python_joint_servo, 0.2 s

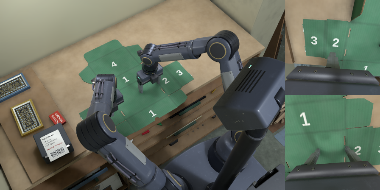R joints -17 47 3 84 -25 58 34, 519 -63 15, 1 0 -100, 0 -100 0, 85. L joints 5 32 20 98 -35 61 33, 472 167 48, 0 0 -100, 1 -100 0, 0. Torso joints 425. Base. Camera -183 433 1239, 46 -30 -83, -55 -83 -1
right.servo_j([-0.304, 0.813, 0.044, 1.465, -0.433, 1.020, 0.594])
right.gripper.move(0.085)
left.servo_j([0.079, 0.561, 0.345, 1.705, -0.606, 1.073, 0.575])
left.gripper.move(0.000)
torso.move(0.425)
base.move(0.000, 0.000, 0.000)

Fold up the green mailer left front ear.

right.servo_j([-0.298, 0.831, 0.041, 1.477, -0.434, 0.998, 0.595])
left.servo_j([0.138, 0.440, 0.343, 1.855, -0.584, 1.025, 0.538])
torso.move(0.424)
